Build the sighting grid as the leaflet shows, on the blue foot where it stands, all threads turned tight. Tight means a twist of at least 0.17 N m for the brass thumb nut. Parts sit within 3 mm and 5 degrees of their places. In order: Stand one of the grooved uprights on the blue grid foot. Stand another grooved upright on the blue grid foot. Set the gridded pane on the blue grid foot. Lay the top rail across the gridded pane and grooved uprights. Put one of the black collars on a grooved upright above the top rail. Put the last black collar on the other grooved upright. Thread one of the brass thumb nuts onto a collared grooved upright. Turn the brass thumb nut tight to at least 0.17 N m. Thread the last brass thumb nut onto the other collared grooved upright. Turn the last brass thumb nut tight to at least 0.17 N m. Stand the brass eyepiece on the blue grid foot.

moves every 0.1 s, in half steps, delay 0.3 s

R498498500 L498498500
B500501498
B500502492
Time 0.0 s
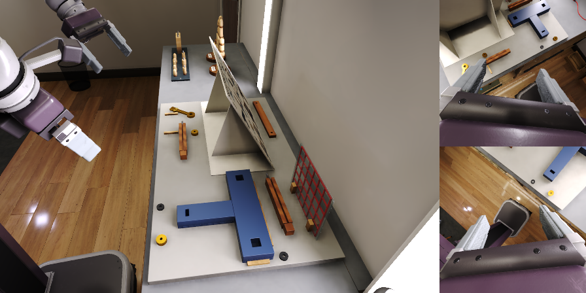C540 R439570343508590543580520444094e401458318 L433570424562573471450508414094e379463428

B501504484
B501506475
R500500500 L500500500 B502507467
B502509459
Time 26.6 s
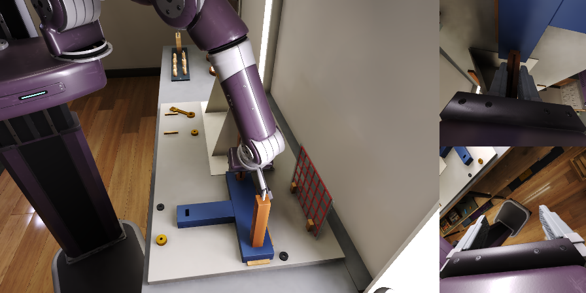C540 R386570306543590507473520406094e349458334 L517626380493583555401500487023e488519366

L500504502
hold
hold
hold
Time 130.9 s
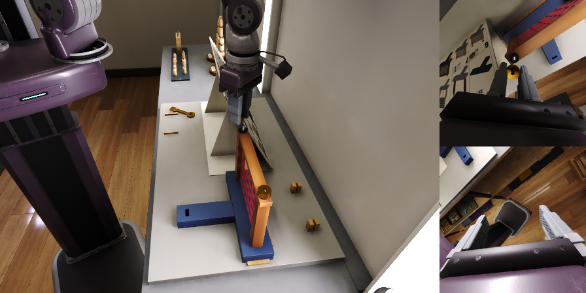C540 R386570306543590507473520406094e349460336 L514589385500600500438500422023e477472393

L505500495
L505502495
L503504496
L498508500
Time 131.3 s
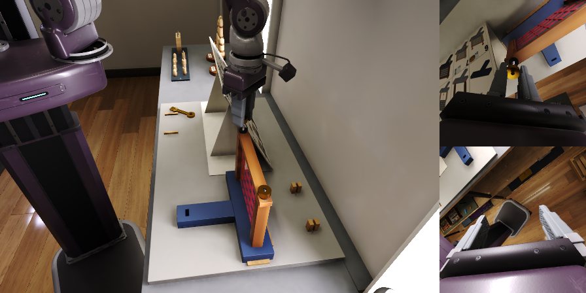C540 R386570306543590507473520406094e349460336 L515590384500600500438500422023e478473392

L498508502
L498508502
L498508502
L498510502
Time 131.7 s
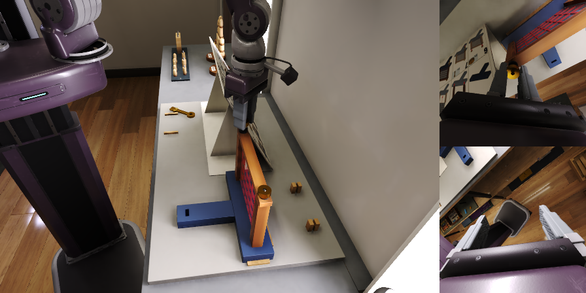C540 R386570306543590507473520406094e349460336 L516591383500600500438500422023e479475392

L496508499
L496506501
L498504502
L498504502
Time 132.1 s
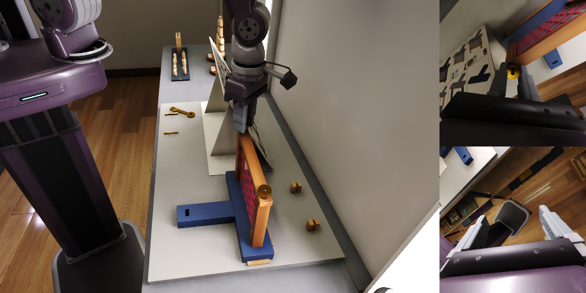C540 R386570306543590507473520406094e349460336 L516594383500600500438500422023e481476391

hold
hold
L500498500
hold
hold
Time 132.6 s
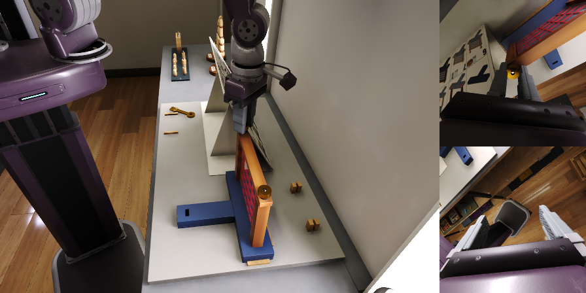C540 R386570306543590507473520406094e349460336 L516594383500600500438500422023e481477391

L498500502
hold
L496500501500530500500
L496504501500578500500
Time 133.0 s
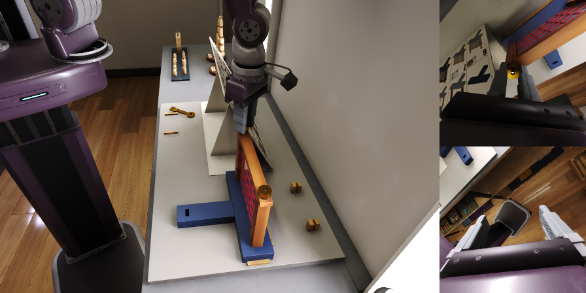C540 R386570306543590507473520406094e349460336 L516594383500600500438500422023e481477391

L496504501500610500500
L496504501500620500500
L498504502500620502500
L498504502500622502500
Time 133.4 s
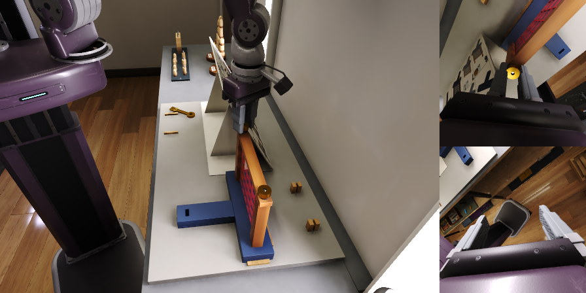C540 R386570306543590507473520406094e349460336 L516594383500600500413500450023e481477391

L496504501500622500500
L496504501500622500500
L496504501500620502500
L498504502502620502500
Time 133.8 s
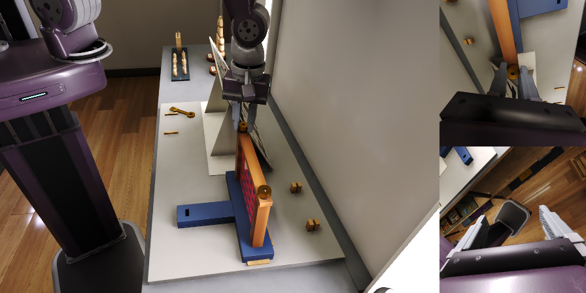C540 R386570306543590507473520406094e349460336 L516594383500600500407500537023e481477391

L496504501500620500500
L496504501500620500500
L495504503502620502500
L497504504502620502500
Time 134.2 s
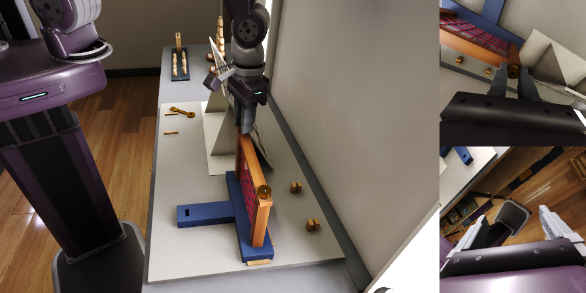C540 R386570306543590507473520406094e349460336 L516594383500600500471500596023e481477391

L497504504500622502500
L495504503500622500500
L495504503500620500500
L497504504500620500500
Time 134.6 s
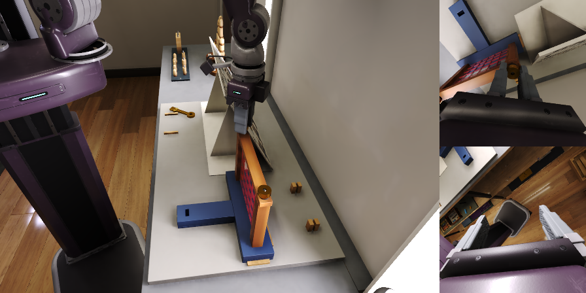C540 R386570306543590507473520406094e349460336 L516594383500600500556500583023e481477391

L497504504500620500500
L497504504500622500500
L497504504500620500500
L497504504500620500500
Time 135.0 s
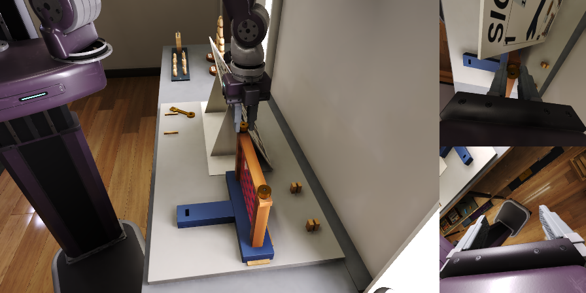C540 R386570306543590507473520406094e349460336 L516594383500600500600500508023e481477391

L497504504500620500500
L498504502500620500510
L498504502500558500508
L500502502500464500500
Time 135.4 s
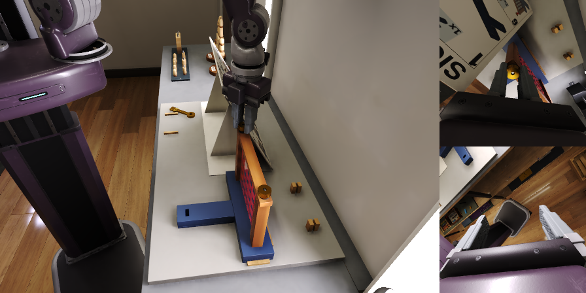C540 R386570306543590507473520406094e349460336 L516594383500600500576500435023e481477391

L498498502500400500500
L496496501502382500500
L498496502502380500500
L498498500500378498500
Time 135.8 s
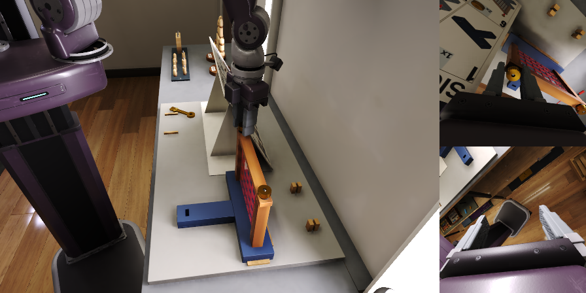C540 R386570306543590507473520406094e349460336 L516595383500600500557500418031e481478391

L498500500500380498500
L496498501500380500500
L496498501500382500500
L498498500500380500500
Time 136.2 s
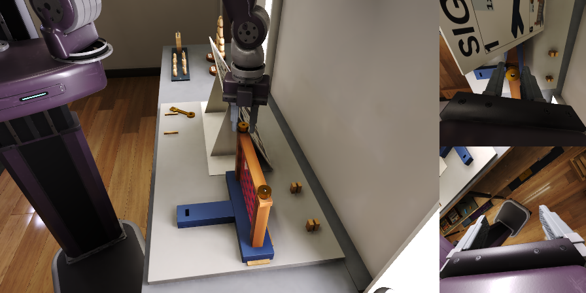C540 R386570306543590507473520406094e349460336 L516595383500600500598500483031e481477391

L498498500500382500500
L498498502500380500500
L498498502500380500500
L498498500500378500500
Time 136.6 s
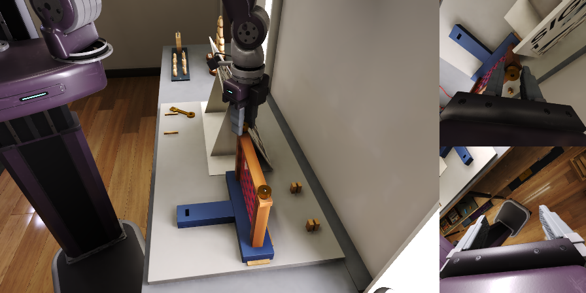C540 R386570306543590507473520406094e349460336 L516595383500600500575500566031e481478391

L498498500500380500500
L498498500500380498500
L498498502500380498500
L496498501500382500500
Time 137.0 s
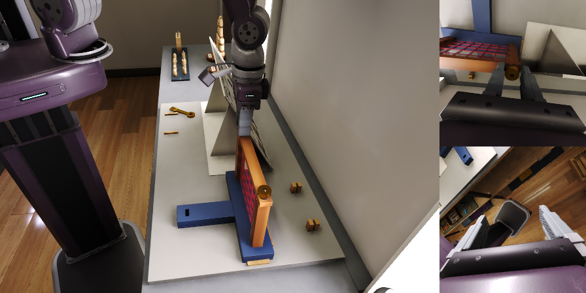C540 R386570306543590507473520406094e349460336 L516595383500600500484500599031e481478391

L496498501500380500500
L498498500500380500500
L498498500500380500500
L498498502500380498500
